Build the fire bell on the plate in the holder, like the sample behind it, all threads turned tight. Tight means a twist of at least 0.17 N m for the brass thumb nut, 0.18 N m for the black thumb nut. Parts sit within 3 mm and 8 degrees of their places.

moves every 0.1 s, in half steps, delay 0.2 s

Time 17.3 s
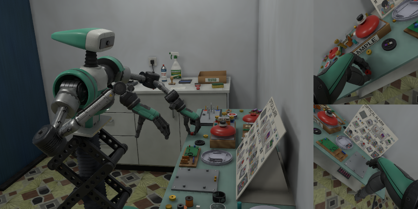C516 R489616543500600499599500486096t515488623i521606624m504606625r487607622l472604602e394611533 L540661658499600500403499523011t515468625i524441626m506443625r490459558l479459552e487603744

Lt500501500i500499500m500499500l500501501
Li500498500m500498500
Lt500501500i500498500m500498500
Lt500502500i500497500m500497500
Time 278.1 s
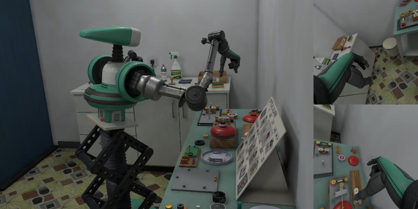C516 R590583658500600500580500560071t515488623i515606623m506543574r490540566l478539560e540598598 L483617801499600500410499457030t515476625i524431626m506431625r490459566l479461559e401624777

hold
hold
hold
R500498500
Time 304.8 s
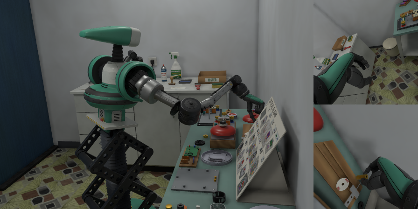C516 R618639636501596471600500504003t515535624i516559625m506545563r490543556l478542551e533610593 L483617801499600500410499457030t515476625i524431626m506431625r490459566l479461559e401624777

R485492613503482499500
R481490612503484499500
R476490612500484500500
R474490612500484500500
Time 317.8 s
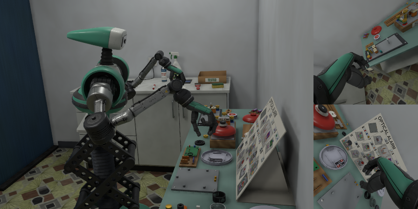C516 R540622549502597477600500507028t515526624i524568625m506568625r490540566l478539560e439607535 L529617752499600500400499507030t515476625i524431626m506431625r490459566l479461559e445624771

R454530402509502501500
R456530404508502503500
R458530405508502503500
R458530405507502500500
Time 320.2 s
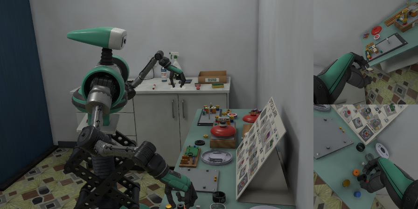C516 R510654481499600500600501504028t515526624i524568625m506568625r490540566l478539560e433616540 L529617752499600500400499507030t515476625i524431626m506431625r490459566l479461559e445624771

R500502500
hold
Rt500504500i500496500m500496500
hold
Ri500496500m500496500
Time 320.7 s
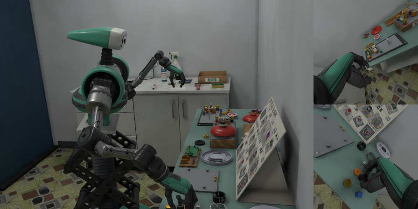C516 R510656481499600500600501504026t515526624i524568625m506567625r490540566l478539560e433617540 L529617752499600500400499507030t515476625i524431626m506431625r490459566l479461559e445624771

Rt500503500i500495500m500496500
Rt500503500m500496500
Ri500495500m500496500
Rt500498500i500495500m501500500
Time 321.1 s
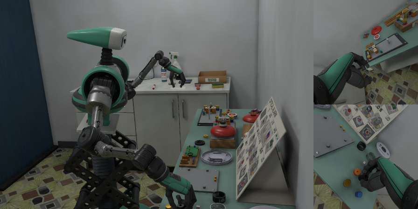C516 R510656481499600500600501504017t515530624i524562625m506562625r490540566l478539560e433617540 L529617752499600500400499507030t515476625i524431626m506431625r490459566l479461559e445624771

Rt500501500i500499500m500499500
Rt501507498i499499499m500497499r500500499l501500499
Rt501513497i499498498m499495498r500500497l501500497
Rt501507498i499498499m500497499
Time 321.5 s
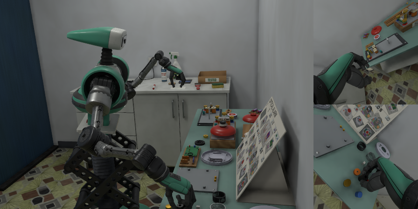C516 R510656481499600500600501504016t515530624i524560626m506561625r490540566l479539560e433617540 L529617752499600500400499507030t515476625i524431626m506431625r490459566l479461559e445624771

Rt500507498i500497499m500497498r500500497l501500497
Rt500507498i499495499m500496498r500500497l500500497
Rt500509498m500495498r500500497
Rr500500497l500500498
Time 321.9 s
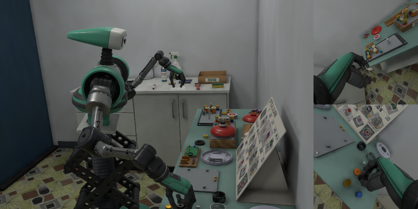C516 R510656481499600500600501504014t515532624i524561625m506561625r490540563l479539557e433617540 L529617752499600500400499507030t515476625i524431626m506431625r490459566l479461559e445624771

Rr500500497l500501498
Rt501510497l500501498
Rr500501498l500501498
Ri499495498r500501498l500501498
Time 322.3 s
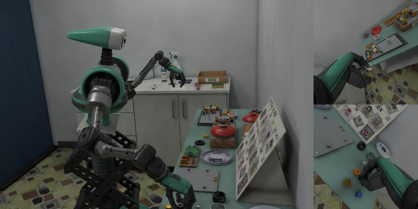C516 R510656481499600500600501504014t515532624i523560625m506561625r490540559l479540553e433617540 L529617752499600500400499507030t515476625i524431626m506431625r490459566l479461559e445624771

R499488502t501510497m500494498
R501464503i499494498r499501499l500501499
R506444521t501511497
R513438549r499502499
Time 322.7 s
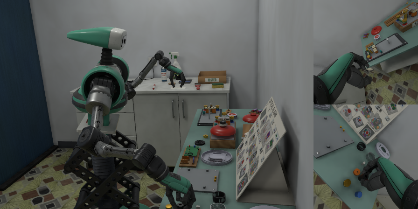C516 R510653482499600500600501504014t515532624i523560625m507561625r490541557l478541551e433617540 L529617752499600500400499507030t515476625i524431626m506431625r490459566l479461559e445624771

R515442575
R517444586t501513496m499493497
R521448588
R521450588
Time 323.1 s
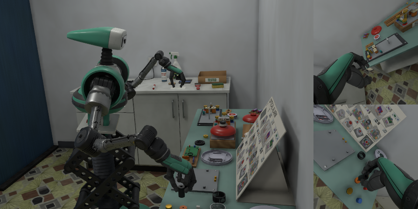C516 R513641494499600499600501504014t515532624i523560625m506561625r490542556l478542551e429619542 L529617752499600500400499507030t515476625i524431626m506431625r490459566l479461559e445624771

R521452588m500494497
R520450590e494500501
R518456582e497496498
R513462567
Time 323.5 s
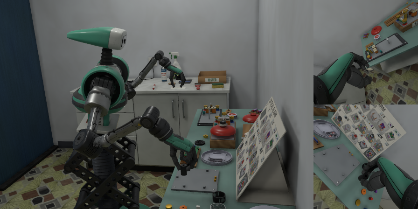C516 R516632510499600499600501503013t515532624i523560625m506561625r490543556l478542551e427620543 L529617752499600500400499507030t515476625i524431626m506431625r490459566l479461559e445624771

R510476543
R506488521
hold
hold
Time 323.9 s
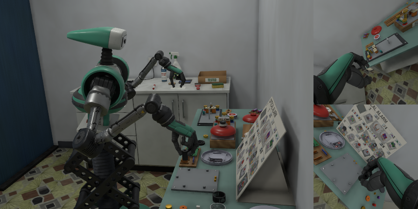C516 R519626522499600499600501503013t515532624i523560625m506561625r490543556l478542551e427620542 L529617752499600500400499507030t515476625i524431626m506431625r490459566l479461559e445624771

hold
B502501503
B505505513
B511511528
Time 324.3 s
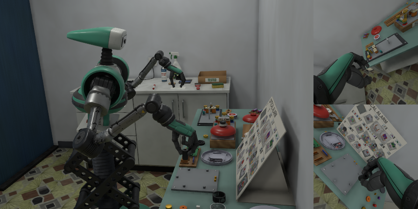C516 R519626522499600500600501504013t515532624i523560625m506561625r490543556l478542551e427620542 L529617752499600500400499507030t515476625i524431626m506431625r490459566l479461559e445624771

B517517544
B522522556
B525526566
B527528573
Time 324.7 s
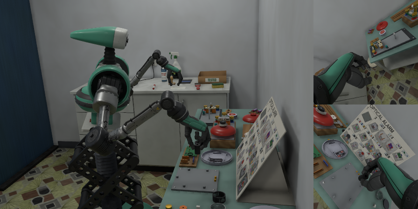C516 R539626540499600500599501515013t515532624i523560625m506561625r490543556l478542551e446620550 L523616769499600500400499496030t515476625i524431626m506431625r490459566l479461559e438624780

B529529577
B529530577
R500498500 B528529574
B525526567
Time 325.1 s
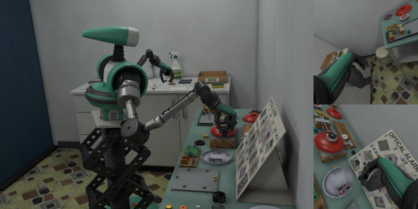C516 R573626580499600499594501535013t515532624i523560625m506561625r490543556l478542551e480620570 L509617801499600500403499475030t515476625i524431626m506431625r490459566l479461559e423624793

B522522558
B517518546
B512512532
B506506516
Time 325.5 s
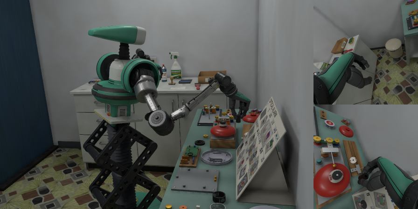C516 R593626617499600499586502551013t515532624i523560625m506561625r490543556l478542551e503619591 L492617824499600500409499459030t515476625i524431626m506431625r490459566l479461559e409624801

R499500494501500498500
Rt500512497i499493498m500494498
R498500496
hold
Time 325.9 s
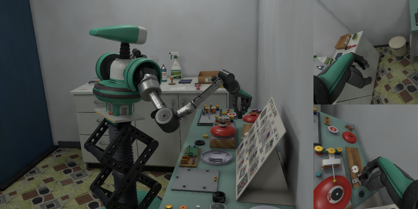C516 R595626623499600499585501553013t515532624i523560625m506561625r490543556l478542551e506619595 L489617827499600500410499456030t515476625i524431626m506431625r490459566l479461559e407624802

hold
hold
hold
hold
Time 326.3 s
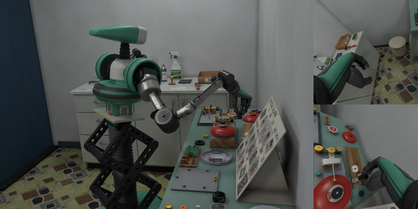C516 R595626623500600499585501553013t514532624i524560625m506561625r490543556l478542551e506620595 L489617827499600500410499456030t515476625i524431626m506431625r490459566l479461559e407624802

R503502531500492500500
R507502565500484500500
R510504593500478500500
R511504606500476500500
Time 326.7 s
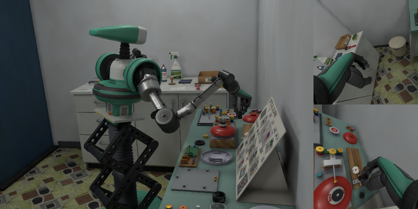C516 R596626627500600499583501556013t514532624i524560625m506561625r490543556l478542551e506619595 L489617826499600500410499456030t515476625i524431626m506431625r490459566l479461559e407624802

R510506612502474501500
R508504614502474501500
R501506614502474501500
R491506614503472499500t502513496i499494498
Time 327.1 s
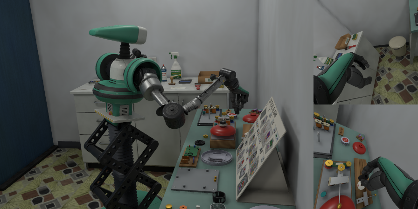C516 R598627651499600498570502571013t514532624i524560625m506561625r490543556l478542551e516613595 L489617827499600500410499456030t515476625i524431626m506431625r490459566l479461559e407624802

R479506611503472499500e541460508
R469504609503472499500
R456504603503472499500
R448504600503472499500
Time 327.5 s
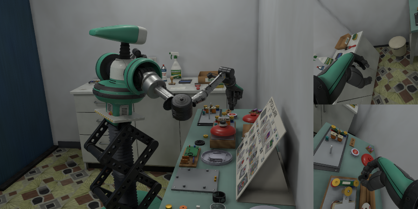C516 R594629673499600498555502583013t515532624i524560625m506561625r490543556l478542551e525604597 L489617827499600500410499456030t515476625i524431626m506431625r490459566l479461559e407624802

R439504599503472499500
R434504596502472501500
R432506592502474501500
R434508586502476501500
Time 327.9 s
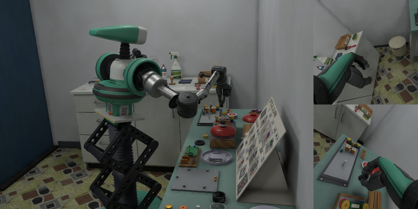C516 R582630693499600498538502592013t515532624i524560625m506561625r490543556l478542551e532607604 L489617827499600500410499456030t515476625i524431626m506431625r490459566l479461559e407624802

R450518565502482501500
R469526539502488501500
R487520516
R495508504
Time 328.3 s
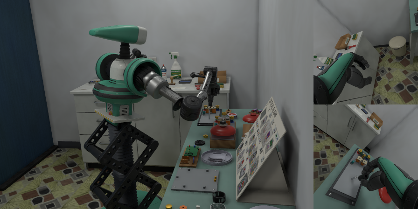C516 R572634707499600499525502597013t515532624i524560625m506561625r490543556l478542551e535613612 L489617827499600500410499456030t515476625i524431626m506431625r490459566l479461559e407624802

R500500500
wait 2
R502506501501500498500
R502514501
R500516500
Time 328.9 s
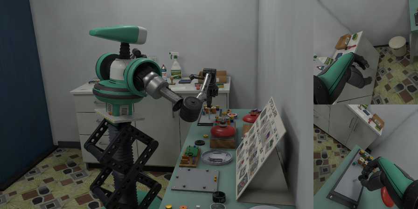C516 R571635707499600499525501597013t515532624i524560625m506561625r490543556l478542551e534614612 L489617827499600500410499456030t515476625i524431626m506431625r490459566l479461559e407624802

R500512500
R500510500
R500510500
R500508500
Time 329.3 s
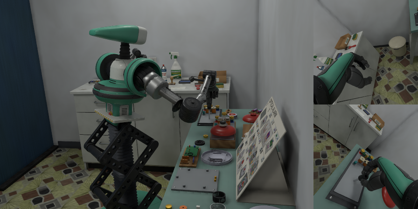C516 R572638707499600500525501597013t515532624i524560625m506561625r490543556l478542551e534615612 L489617827499600500410499456030t515476625i524431626m506431625r490459566l479461559e407624802

R500502500498500499500t503513496
hold
hold
R500512500
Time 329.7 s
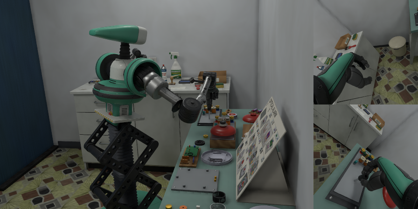C516 R572639707500600499525501597013t515532624i524560625m506561625r490543556l478542551e533615612 L489617827499600500410499456030t515476625i524431626m506431625r490459566l479461559e407624802

R500524500
R500532500
R500532500
R500532500
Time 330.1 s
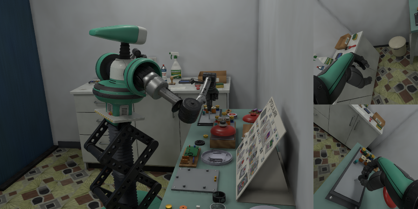C516 R572642707500600499525501597013t516532624i524560625m506561625r490543556l478542551e532616612 L489617827499600500410499456030t515476625i524431626m506431625r490459566l479461559e407624802

R500532500
R500530500
R500530500
R500524500t500512496
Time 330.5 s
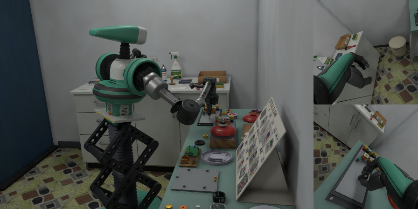C516 R572649707500600499525501597013t516532624i524560625m506561625r490543556l478542551e531617611 L489617827499600500410499456030t515476625i524431626m506431625r490459566l479461559e407624802

R500520500t500509497i499495498m500496498
Rt500503499i500498499m500499499
R500504500t501500500i500501500m500501500
Rt501499500i500502500m500501500
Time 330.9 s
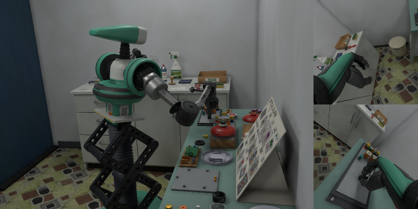C516 R572653707500600499525501597013t516532624i524560625m506561625r490543556l478542551e530618611 L489617827499600500410499456030t515476625i524431626m506431625r490459566l479461559e407624802

Rt500499500i500502500m500502500
Rt500498500i500503500m500503500
Rt500496500i500505500m500505500r500499501l500499501
Rr501497503l500500503
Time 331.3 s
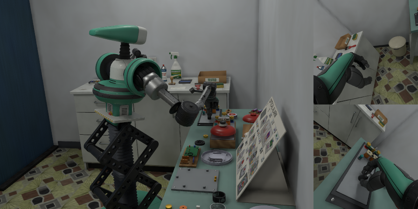C516 R572654707500600499525501597018t516530624i524562625m506563625r490543556l478542551e530619611 L489617827499600500410499456030t515476625i524431626m506431625r490459566l479461559e407624802

Rt499498500r500498506l501498505
Rl500499503
Rr500500503l501498505
Rr500500502
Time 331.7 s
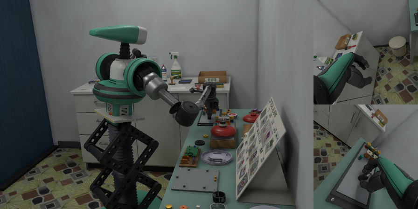C516 R572654707500600499525501597025t516526624i524567625m506567625r490540559l478541554e530619611 L489617827499600500410499456030t515476625i524431626m506431625r490459566l479461559e407624802

Rr500500502
Rr500500502
Rr500500502l500500501
Rr500500502
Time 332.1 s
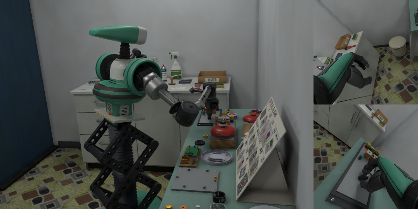C516 R572654707500600499525501597026t515526624i524567625m506567625r490540565l479539559e530619611 L489617827499600500410499456030t515476625i524431626m506431625r490459566l479461559e407624802

hold
R500494500
R500470500
R500440500
R506414499
R513402499t500497500i500504500m500503500
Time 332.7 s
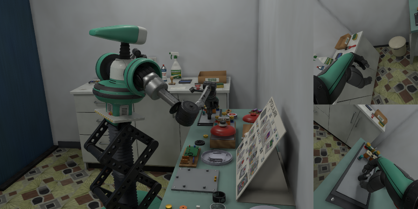C516 R572652707500600499525501597026t515526624i524567625m506567625r490540566l478539560e530618611 L489617827499600500410499456030t515476625i524431626m506431625r490459566l479461559e407624802

R531412497502508501500t500494500i500507500m500507500
R549438494502516501500t500494500
R570470492500526500500
R586494490500532500500
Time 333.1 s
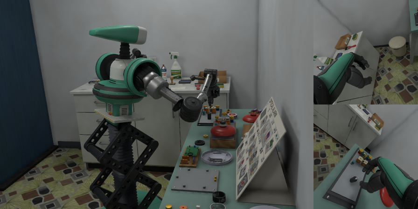C516 R575634707500600499526501596032t515524624i524570625m506570625r490540566l478539560e535614613 L489617827499600500410499456030t515476625i524431626m506431625r490459566l479461559e407624802

R597512488500536500500
R604522488500538500500
R608526485499538497500
R608526485499538497500
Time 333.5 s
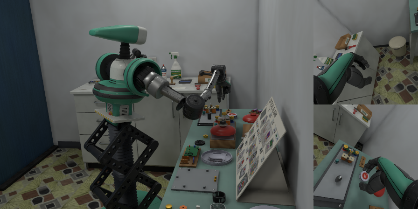C516 R591631705499600500546501589039t515520624i524574625m506574625r490540566l478539560e539613618 L489617827499600500410499456030t515476625i524431626m506431625r490459566l479461559e407624802

R607526487499538497500
R609526488499538497500
R609528488499538497500
R603528487499536497500
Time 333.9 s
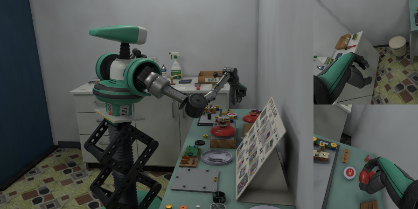C516 R616637702499600499570501571039t515520624i524574625m506574625r490540566l478539560e544614630 L489617827499600500410499456030t515476625i524431626m506431625r490459566l479461559e407624802

R576534490499528497500
R545536494499516497500
R518526498
R507510497
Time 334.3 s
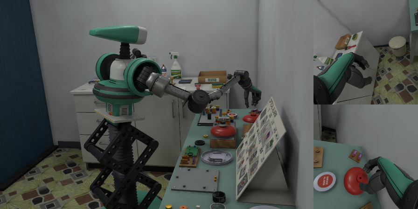C516 R634643700499600499584501554039t515520624i524574625m506574625r490540566l478539560e547612639 L489617827499600500410499456030t515476625i524431626m506431625r490459566l479461559e407624802

hold
R500502500
R499504502500502500500
R500516500
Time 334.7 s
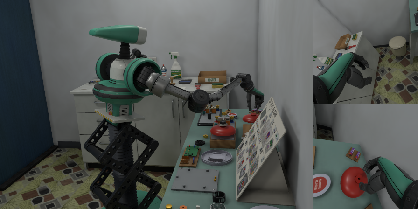C516 R635645700500600499585501553039t515520624i524574625m506574625r490540566l478539560e547613640 L489617827499600500410499456030t515476625i524431626m506431625r490459566l479461559e407624802

R498530499
R498538499
R499534502
R499526502
